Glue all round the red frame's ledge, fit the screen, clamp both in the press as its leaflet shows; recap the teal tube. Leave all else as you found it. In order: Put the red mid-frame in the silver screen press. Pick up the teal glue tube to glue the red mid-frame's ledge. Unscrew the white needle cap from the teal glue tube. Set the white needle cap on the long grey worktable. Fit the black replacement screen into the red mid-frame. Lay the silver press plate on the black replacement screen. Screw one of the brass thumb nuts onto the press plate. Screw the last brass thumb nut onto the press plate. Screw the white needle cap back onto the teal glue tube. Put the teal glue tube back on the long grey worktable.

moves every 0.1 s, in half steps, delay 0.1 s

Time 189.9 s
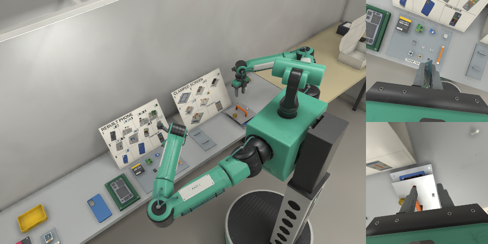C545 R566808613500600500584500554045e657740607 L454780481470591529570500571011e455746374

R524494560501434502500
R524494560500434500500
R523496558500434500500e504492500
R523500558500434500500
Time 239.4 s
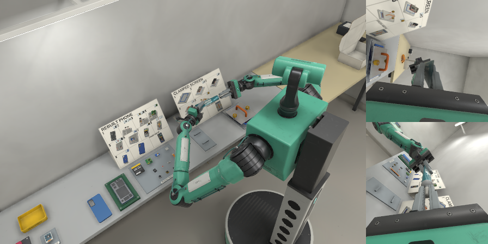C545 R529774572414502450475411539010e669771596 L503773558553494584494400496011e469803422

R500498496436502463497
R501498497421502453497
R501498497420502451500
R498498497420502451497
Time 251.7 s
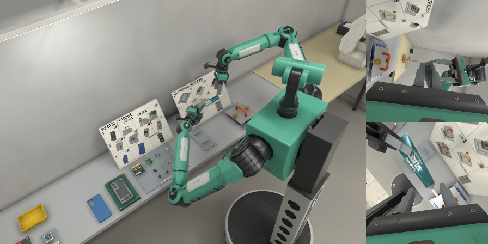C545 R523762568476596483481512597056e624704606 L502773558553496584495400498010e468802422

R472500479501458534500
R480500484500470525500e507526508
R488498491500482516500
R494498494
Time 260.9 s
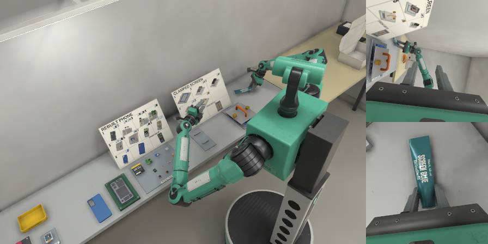C545 R592836656458591494486500599033e673741601 L503773558554496584496400498040e468802422

hold
hold
R501488497
R501474497
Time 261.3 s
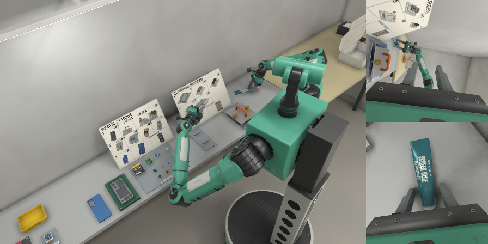C545 R592835656459591494486500599056e673741601 L503773558554496584496400498040e468802422

R502458495
R504446491
R509436483
R518428471
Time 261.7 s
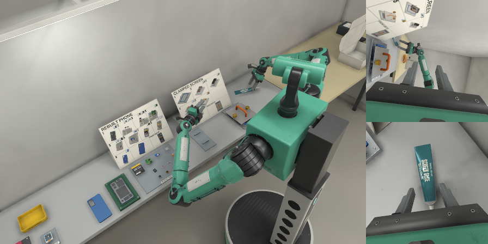C545 R593826655459591494486500599056e677739599 L502773558554496584496400498040e468802422

R526426465
R529428461
R523442467
R514462476
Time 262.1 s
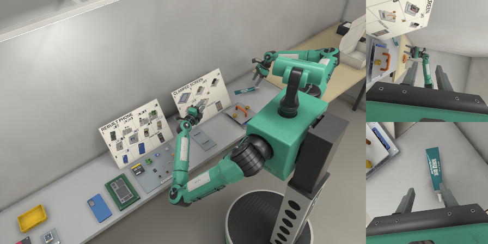C545 R598811647458591495486500599056e688736593 L503773558554496584496400498040e468802422

R507480487500500500500
hold
hold
hold
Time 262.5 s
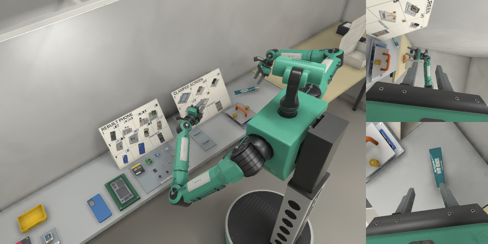C545 R599808645458591495486500599056e691736590 L502773558554496584496400498040e468802422

hold
hold
hold
hold
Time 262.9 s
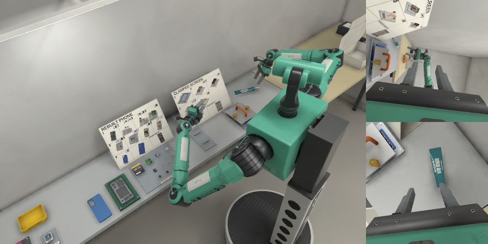C545 R600808645458591494486500599056e691736590 L503773558554496584496400498040e468802422

hold
hold
hold
hold
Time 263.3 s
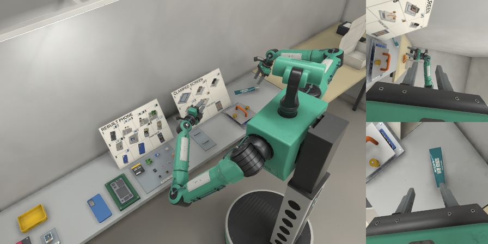C545 R599808645458591494486500599056e691736590 L503773558554496584496400498040e468802422

done
